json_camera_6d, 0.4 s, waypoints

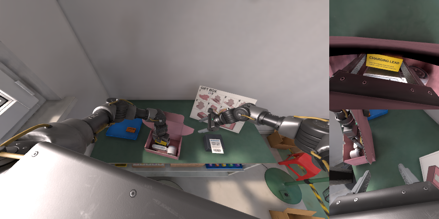R 248 114 758, -60 38 71, 25 -75 61, 78. L -26 243 839, 0 63 78, 92 30 -24, 99. Base. Camera 1625, 0 -63 -78
{"right": {"position": [0.248, 0.114, 0.758], "rotation": [-0.762, -0.541, -0.355, 0.248, -0.751, 0.612], "gripper": 0.078}, "left": {"position": [-0.026, 0.243, 0.839], "rotation": [0.385, -0.719, 0.579, 0.923, 0.301, -0.240], "gripper": 0.099}, "base": [0.000, 0.000, 0.000]}

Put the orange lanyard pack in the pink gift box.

{"right": {"position": [0.248, 0.114, 0.758], "rotation": [-0.763, -0.546, -0.346, 0.259, -0.749, 0.610], "gripper": 0.078}, "left": {"position": [-0.027, 0.228, 0.813], "rotation": [0.391, -0.715, 0.579, 0.920, 0.303, -0.247], "gripper": 0.091}, "base": [0.000, 0.000, -0.001]}
